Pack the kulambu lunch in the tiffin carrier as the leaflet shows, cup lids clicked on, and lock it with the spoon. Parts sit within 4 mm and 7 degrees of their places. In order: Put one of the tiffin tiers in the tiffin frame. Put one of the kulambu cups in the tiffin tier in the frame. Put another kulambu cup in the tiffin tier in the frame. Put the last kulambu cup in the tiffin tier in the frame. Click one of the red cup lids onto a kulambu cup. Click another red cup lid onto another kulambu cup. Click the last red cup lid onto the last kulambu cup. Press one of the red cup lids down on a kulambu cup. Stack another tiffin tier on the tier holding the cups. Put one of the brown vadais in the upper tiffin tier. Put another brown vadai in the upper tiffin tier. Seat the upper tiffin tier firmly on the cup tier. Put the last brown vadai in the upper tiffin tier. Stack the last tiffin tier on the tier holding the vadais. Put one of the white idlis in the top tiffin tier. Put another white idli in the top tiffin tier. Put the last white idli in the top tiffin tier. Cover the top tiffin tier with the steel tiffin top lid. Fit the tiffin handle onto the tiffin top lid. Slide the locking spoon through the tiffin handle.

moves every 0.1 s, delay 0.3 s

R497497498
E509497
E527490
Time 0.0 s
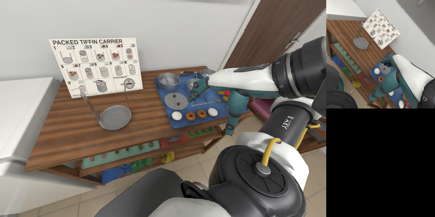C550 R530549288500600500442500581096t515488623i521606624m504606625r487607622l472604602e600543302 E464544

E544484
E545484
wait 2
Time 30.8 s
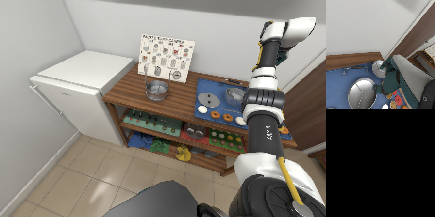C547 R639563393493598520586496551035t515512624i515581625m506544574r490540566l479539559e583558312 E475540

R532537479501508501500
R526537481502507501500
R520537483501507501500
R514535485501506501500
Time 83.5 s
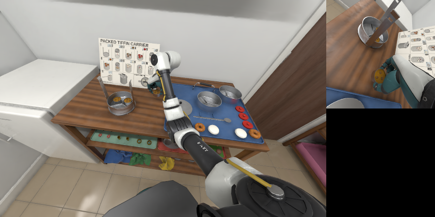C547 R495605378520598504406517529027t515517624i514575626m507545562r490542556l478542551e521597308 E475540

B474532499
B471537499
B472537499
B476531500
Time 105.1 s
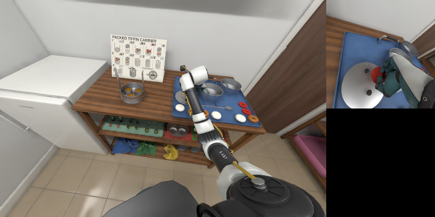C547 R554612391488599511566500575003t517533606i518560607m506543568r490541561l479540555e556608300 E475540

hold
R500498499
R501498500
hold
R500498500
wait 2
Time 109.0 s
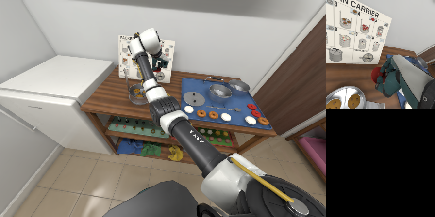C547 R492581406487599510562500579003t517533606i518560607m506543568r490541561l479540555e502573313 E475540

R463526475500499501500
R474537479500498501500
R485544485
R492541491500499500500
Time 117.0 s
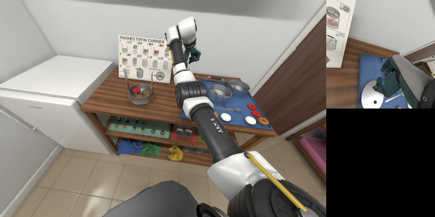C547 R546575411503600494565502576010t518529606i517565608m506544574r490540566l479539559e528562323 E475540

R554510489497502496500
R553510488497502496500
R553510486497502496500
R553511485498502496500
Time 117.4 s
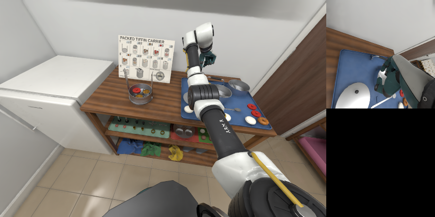C547 R569579409509599489567502574010t518529606i517565608m506544574r490540566l479539559e540565324 E475540

R552512484498501496500
R552513483497501496500
R550513481497502497500
R550515479498502497500
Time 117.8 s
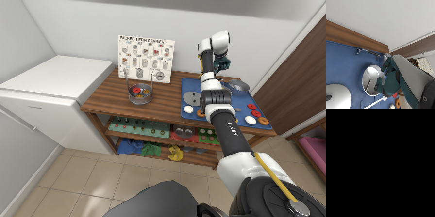C547 R592584404514598485569502572010t518529606i517565608m506544574r490540566l479539559e553569322 E475540

R549515478498502497500
R549515477498501497500
R548516475498501497500
R546516474498501497500
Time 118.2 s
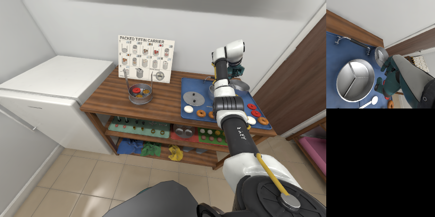C547 R614591396518596480571501570010t518529606i517565608m506544574r490540566l479539559e566573317 E475540

R545517473499502497500
R544517472499501498500
R541516472499501498500
R536514473499501498500
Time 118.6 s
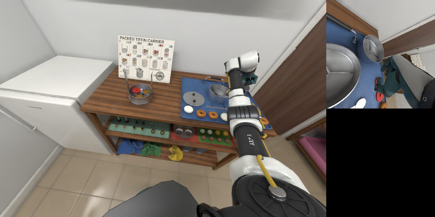C547 R634599387521595476572501569010t518529606i517565608m506544574r490540566l479539559e579577309 E475540

R527512478
R518508483499500499500
R508503490
R502500495
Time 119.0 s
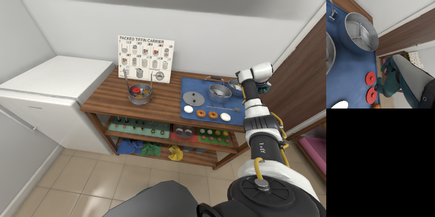C547 R652606376524594474573500568010t518529606i517565608m506544574r490540566l479539559e593579298 E475540

hold
hold
hold
hold
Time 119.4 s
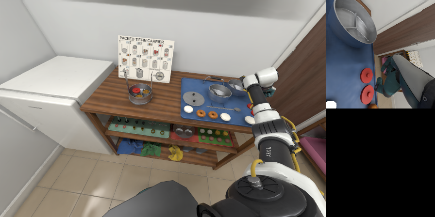C547 R657609372525593473573500568010t518529606i517565608m506544574r490540566l479539559e598578294 E475540

hold
R498498496
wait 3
R498507497
R498517496
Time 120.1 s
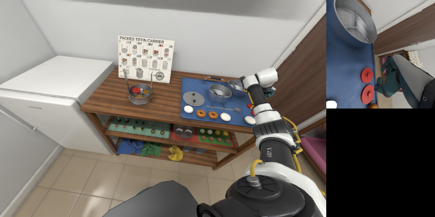C547 R657609372525593473573500568010t518529606i517565608m506544574r490540566l479539559e598578293 E475540

R498521496
R498519497
R498516497
R499513497
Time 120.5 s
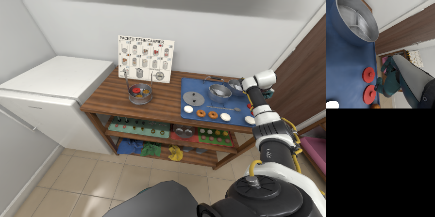C547 R657612372525593473573500568010t518529606i517565608m506544574r490540566l479539559e599579292 E475540

R500509498
R499506498
hold
hold
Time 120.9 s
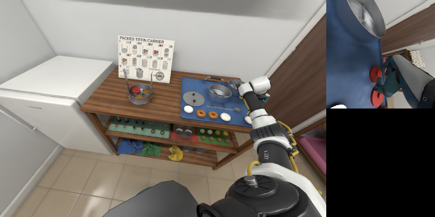C547 R656620371524593473573500568010t518529606i517565608m506544574r490540566l479539559e597582291 E475540

hold
hold
Rt500505500i501495500
hold
hold
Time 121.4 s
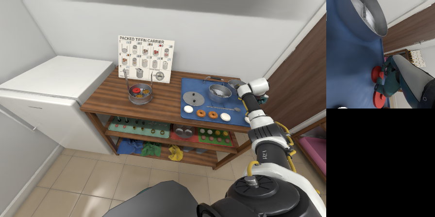C547 R657623372525593474573500568010t518529606i518565607m506544574r490540566l479539559e597583292 E475540

Rt500498500i500496501
Ri500496501
Ri500496501
Rt500501500i500500499
Rt500503499i500500499m500500498r500500498l500500499
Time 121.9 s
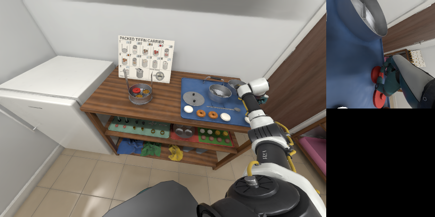C547 R657623372525593474573500568005t517532606i518560607m506544574r490540566l479539559e597583292 E475540

Rm500500497r500500497l500500498
Ri500498500m500500497l500500497
Rm500500497r500500497
Rm500500497l500501498
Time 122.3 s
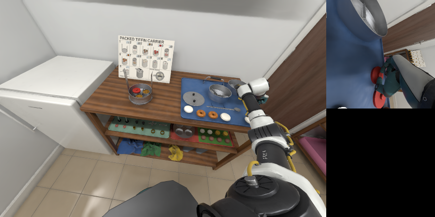C547 R657623372525593474573500568005t517531606i518558607m506544574r490540566l479539559e597583292 E475540

hold
R499492498r499501499
R499482497
R497468498
R493456500
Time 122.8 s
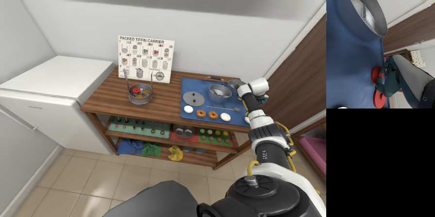C547 R657623372525593474573500568004t517532606i518558607m506544569r491540562l479540556e597583292 E475540

R487449503
R480449507
R473452510500499500500
R467456512t500502500i500497499r500501499
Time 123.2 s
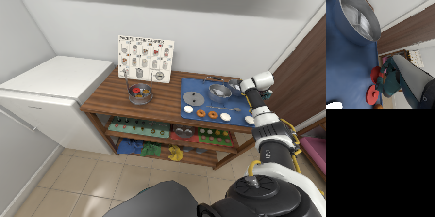C547 R655612372525593474573500568004t517532606i518558608m506544569r490541561l478540555e598579292 E475540

R463459513500496500500
R460463515500492500500
R458467515500489500500
R455470515500487500500
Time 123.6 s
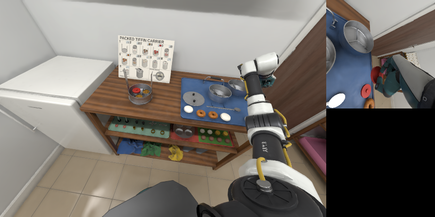C547 R647594376525593474573500568004t517532606i518558608m506544569r490541561l478540555e591576302 E475540

R453472515500485500500
R452475515500483500500
R452477514500482500500
R451479514501481500500
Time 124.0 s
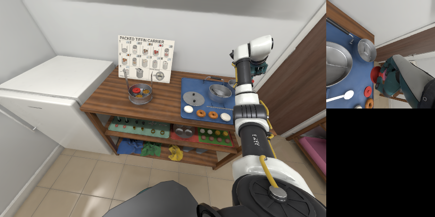C547 R628579384528593478562500578004t517532607i518558608m506544569r490541560l478540555e580574310 E475540

R450480513501481500500
R450483512500482500500
R449484512500481500500
R450485512500481500500
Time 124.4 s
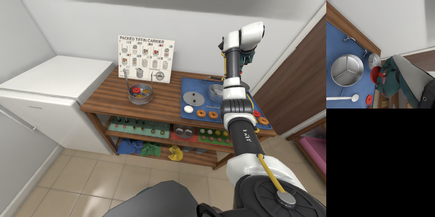C547 R608569392533593486540499592004t517532607i518558608m506544569r490541560l478540555e570573315 E475540

R449486511500481500500
R447488510500482501500
R446489510500482501500
R446490509501483500500
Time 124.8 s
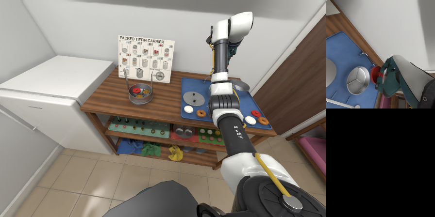C547 R590564397536593495516499599004t517532607i518558608m506544569r490541560l478540555e558572320 E475540

R446492508501484500500
R446493507500486500500
R446494506500488500500
R445495505500489501500
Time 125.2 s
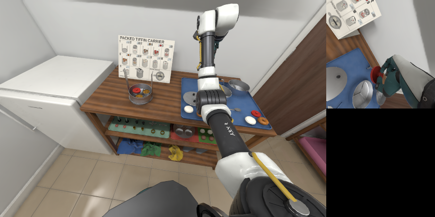C547 R565559403536593506487499599004t517532607i518558608m506544569r490541560l478540555e546569322 E475540

R445497504500492501500
R445499503500496500500
R444501502
R444502501
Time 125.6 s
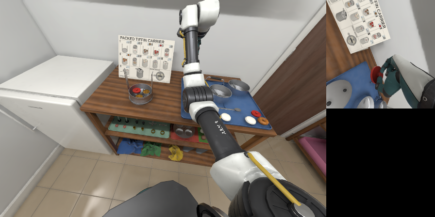C547 R543557407534593512469499595004t517532607i518558608m506544569r490541560l478540555e532566323 E475540

R445504499501501500500
R446507497
R446511495500501500500
R447514493500501500500
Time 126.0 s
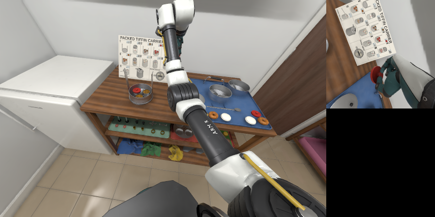C547 R519558409534593513465500594004t517532607i518558608m506544569r490541560l478540555e517562321 E475540

R449519490500502500500
R452524487
R458530485
R465536483501501500500
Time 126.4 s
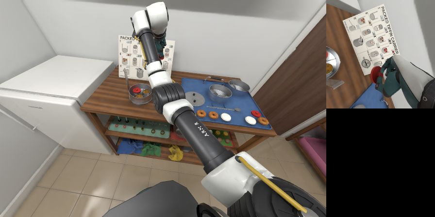C547 R497563408534593512467500594004t517532607i518558608m506544569r490541560l478540555e505561316 E475540

R475542482
R486547481500501500500
R497548483
R505545486
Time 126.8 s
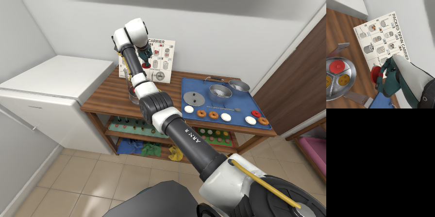C547 R479576403534593512469499595004t517532607i518558608m506544569r490541560l478540555e495568310 E475540

R509537490
R510527493
R507516495
R503506497
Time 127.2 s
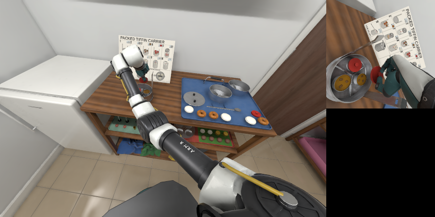C547 R476596396534593512470499595004t517532607i518558608m506544569r490541560l478540555e494585302 E475540

hold
R499498499
hold
hold
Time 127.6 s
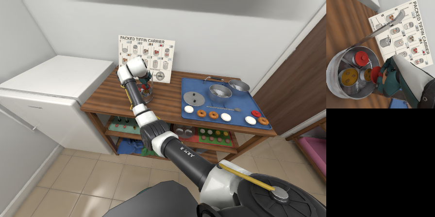C547 R479605395534593511470499595004t517532607i518558608m506544569r490541560l478540555e496592299 E475540

hold
hold
hold
R500498500
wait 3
R500505500499500500500
R501512501497500499500
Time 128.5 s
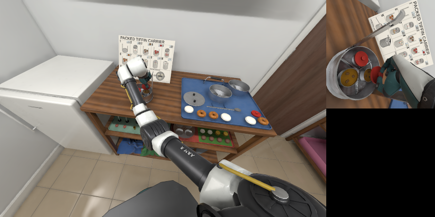C547 R479605395534593511470500595004t517532607i518558608m506544569r490541560l478540555e496592300 E475540

R501515500
R500513499
R500512499
R500509499
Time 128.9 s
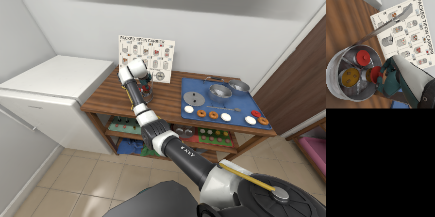C547 R480609396535593509470502595004t517532607i518558608m506544569r490541560l478540555e497592300 E475540

R500507498
R500504498
R499501499
Rt500503498i501497499
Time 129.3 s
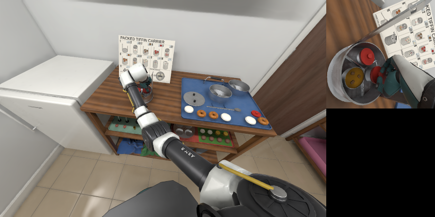C547 R480613396535593509470502595004t517532607i518558608m506544569r490541560l478540555e498594299 E475540

hold
hold
R500500499
R500502499
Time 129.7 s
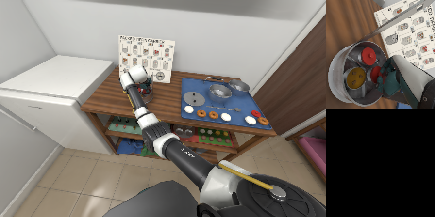C547 R480615396535593509470502595003t517533607i519558608m506544568r490541560l478540555e498594299 E475540

R500505498
R500508498
R500510498
R500511498
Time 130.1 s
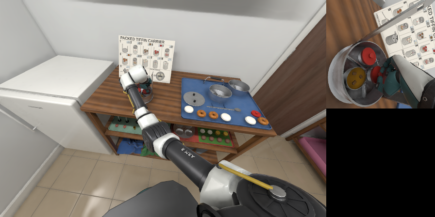C547 R480615396535593509470502595002t517533606i519558608m506544569r490541560l478540555e498595299 E475540

R500513498
R500513498
R500513498
hold
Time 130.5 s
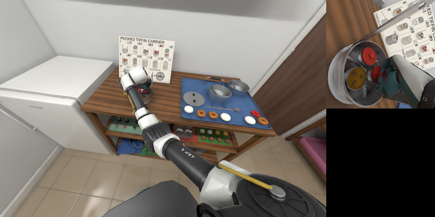C547 R479616397535593510470501595002t517534605i519558607m506544569r490541560l478540555e498595300 E475540

hold
R499503499499500499500
R500505498498500499500
R500503498
R500500497
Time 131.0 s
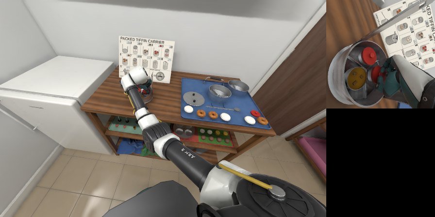C547 R479616397534593511470500595002t517533605i519558607m506544569r490541560l478540555e498595300 E475540

hold
R500500498
hold
hold
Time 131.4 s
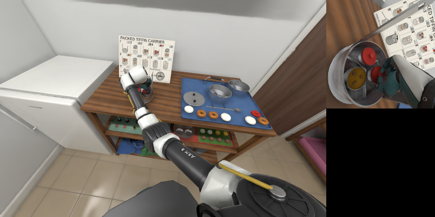C547 R480616396535593509470502595002t517533606i519558608m506544569r490541560l478540555e498595299 E475540

hold
R500500497
R500500496
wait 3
Rt500501500i500498499
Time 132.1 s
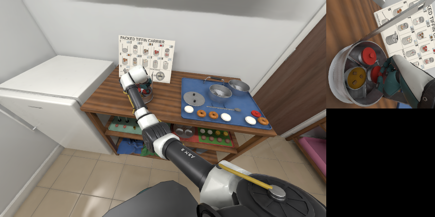C547 R480616395535593509470502595002t517534606i519558608m506544569r490541560l478540555e498595299 E475540

Rt500499500i500499500
Rt500497501i500502500
Rt500496500i500504500
Rt500495500i500505500
R500500498t500498499
Ri499504501
Rt500501500
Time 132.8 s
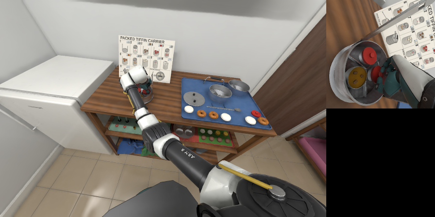C547 R480616395535593509470502595007t517530606i519560607m506544569r490541560l478540555e498595298 E475540

Ri499504501
hold
Ri500503502
hold
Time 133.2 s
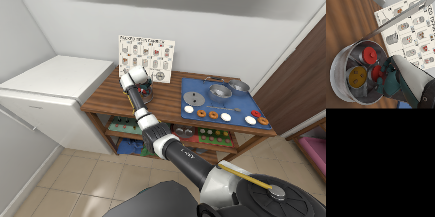C547 R480616395535593509470502595009t517529606i518563607m506544569r490541560l478540555e498595298 E475540

hold
R500488499i500502502
R498476498
R488463494i500501500m500500501r500500501l500500501
R478457489i499500499m500500503r500500502l500499502
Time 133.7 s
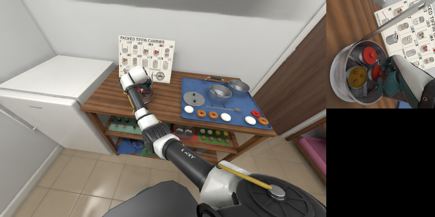C547 R480616395535593509470502595010t517529606i518564607m506544569r490541560l478540555e498595298 E475540

R481449490i499499499m500500504l501499503
R493445494500500499500m500500504r500500502
R509445499r500500502l500500502
R521447501m500500502r500500502l500500502
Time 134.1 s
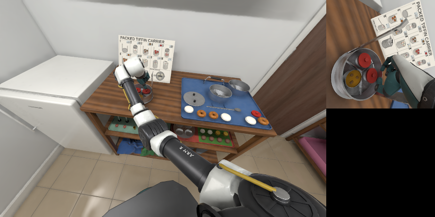C547 R475603393535593509470502595010t517529606i518566609m506544570r490541561l478540556e494589299 E475540

R531451503501501500500r500500502
R536455503501502500500t501500500
R541461503501505500500r500499501
R544464503501508500500
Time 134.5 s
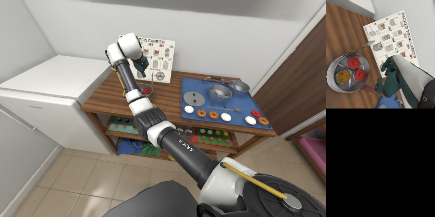C547 R478581392536593509470502595010t517529606i517565608m506544573r490541564l478539559e493578304 E475540

R547468503501510501500
R550471502501511501500
R552475501501512501500
R553476500501514501500
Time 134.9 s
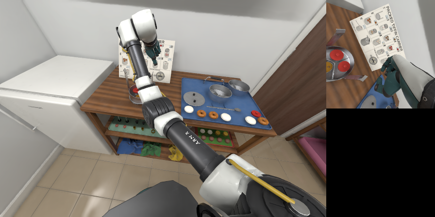C547 R494565394536593508476500597010t518529606i517565608m506544574r490540566l479539560e499571311 E475540

R553479500501515501500
R554482499502515501500
R555485497502516501500
R556488496501516501500
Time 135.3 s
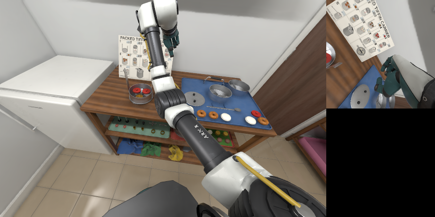C547 R516554395535594503494499600010t518529606i517565608m506544574r490540566l479539560e510566318 E475540

R557490496501517502500
R556493495501517502500
R557495494501517502500
R556497493501516501500
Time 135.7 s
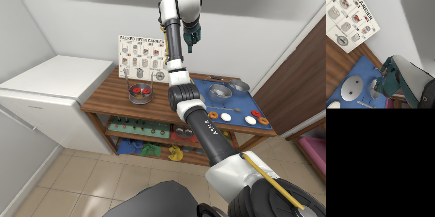C547 R539549394533594497517497599010t518529606i517565608m506544574r490540566l479539560e522563322 E475540

R557500492501516502500
R555503491501516502500
R555506490501515502500
R555508489501515502500
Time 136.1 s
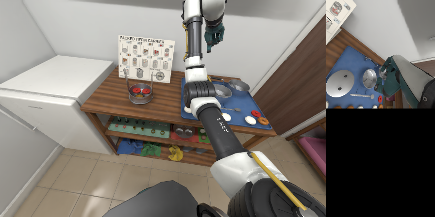C547 R563547392528595491540497592010t518529606i517565608m506544574r490540566l479539560e536561324 E475540

R555511489501514502500
R554513489501513502500
R552517488501511502500
R551520487501510501500
